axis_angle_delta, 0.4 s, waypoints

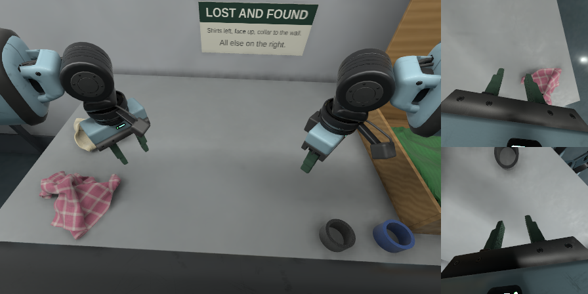R 419 -195 204, 1 0 -100, -72 70 -1, 44. L 423 225 201, 0 -1 -100, -71 70 0, 44. Base. Head 3 52. Camera 144 4 587, 62 3 -78, 5 -100 0

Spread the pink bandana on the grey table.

right position: 0.0 0.0 0.0
left position: 0.0 0.0 0.0
base: 0.3 6.6 0.1
